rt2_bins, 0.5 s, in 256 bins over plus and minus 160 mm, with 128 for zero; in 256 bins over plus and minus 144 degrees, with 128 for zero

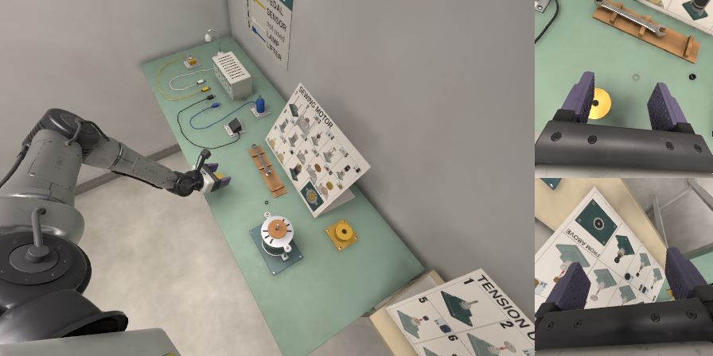R 326 -512 1108, 18 1 -98, -71 69 -13, 94. L 408 497 923, 81 -5 -59, -6 -100 0, 67. Base. Head 45 61. Camera 206 46 1731, 34 34 -88, 71 -71 0

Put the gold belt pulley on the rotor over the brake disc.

0 128 128 128 128 128 128 0 128 154 113 128 127 130 73 128 128 128 128 128
